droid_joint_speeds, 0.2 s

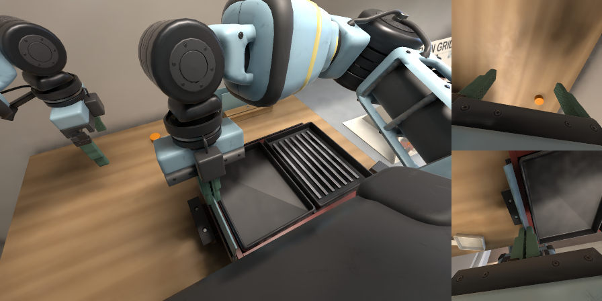R joints 126 27 -81 120 115 -96 -84, 331 -70 144, -24 0 -97, 0 -100 0, 2. L joints 127 22 -92 79 97 -93 -33, 580 112 112, 0 1 -100, 100 1 0, 110. Torso joints 381. Base. Head -25 50. Camera 193 -32 429, 58 -27 -77, -42 -91 0

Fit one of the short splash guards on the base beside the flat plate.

[0.01, 0.00, 0.02, -0.01, 0.02, -0.01, 0.00, 1.00, 0.00, 0.00, 0.00, 0.00, 0.00, 0.00, 0.00, 0.00, 0.000, 0.000, 0.000, 0.00, 0.00, 0.00]
